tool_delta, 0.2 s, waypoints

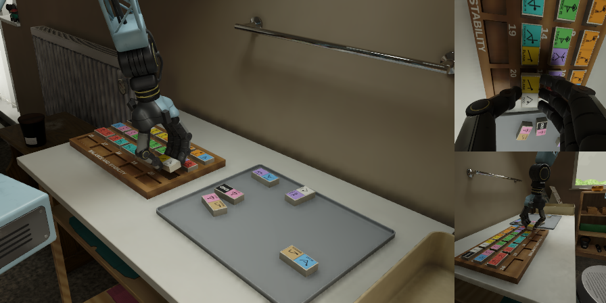R -156 537 1054, 18 98 7, 71 -18 68, 31, tips 0 -28 175, 30 26 177, 0 26 178, -30 26 178. Camera 1365, 1 44 90, 100 -1 0

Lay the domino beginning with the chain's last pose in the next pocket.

R501499506500500501485t500516495i500492497m500490498r500491498
